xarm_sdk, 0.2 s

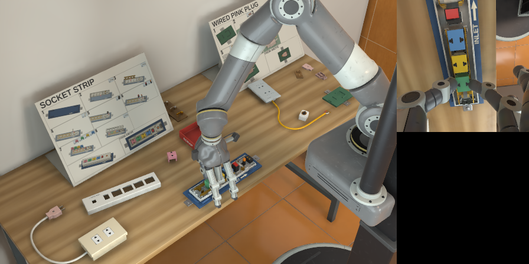R 381 323 49, 0 1 -100, -100 9 0, 18, tips 0 -21 175, 30 95 176, 0 20 177, -30 96 176. Base. Camera -527 1008 1318, 60 -42 -68, -58 -82 0
arm.set_servo_cartesian([380.9, 323.5, 49.5, 179.8, 0.4, -95.4])
arm.set_gripper_position(100)
arm.move_thumb(0.0, -21.4, 174.8)
arm.move_index(30.3, 94.7, 175.9)
arm.move_middle(0.0, 19.7, 176.7)
arm.move_ring(-30.3, 95.5, 176.2)
base.move(0.0, 0.0, 0.0)

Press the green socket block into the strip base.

arm.set_servo_cartesian([380.9, 323.6, 45.5, 179.8, 0.4, -95.4])
arm.set_gripper_position(79)
arm.move_thumb(0.0, -23.0, 174.8)
arm.move_index(30.3, 94.7, 176.0)
arm.move_middle(0.0, 19.8, 176.7)
arm.move_ring(-30.3, 96.2, 175.5)
